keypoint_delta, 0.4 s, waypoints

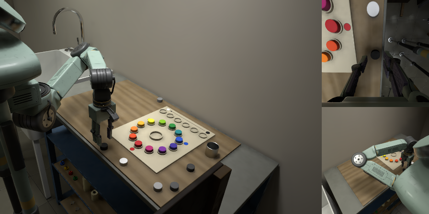R -167 612 774, 1 100 0, -71 0 -70, 42. Base. Camera 678, 5 51 86, 100 -9 0

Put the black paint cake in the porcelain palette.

R502521500498500500498500500
